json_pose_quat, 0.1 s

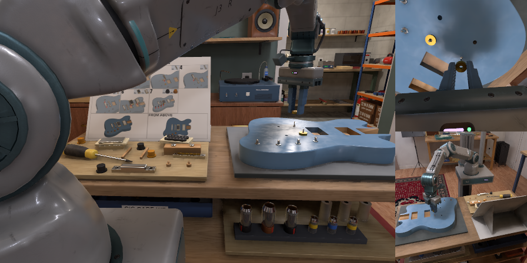R 603 -395 974, 0 -1 -100, 78 62 -1, 19. Camera -96 -152 1134, 95 7 -31, 7 -100 -2
{"arm": {"position": [0.603, -0.395, 0.974], "rotation": [0.001, -0.433, -0.901, 0.004], "gripper": 0.019}}

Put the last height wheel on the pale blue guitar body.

{"arm": {"position": [0.605, -0.396, 0.961], "rotation": [0.003, -0.433, -0.901, 0.004], "gripper": 0.017}}
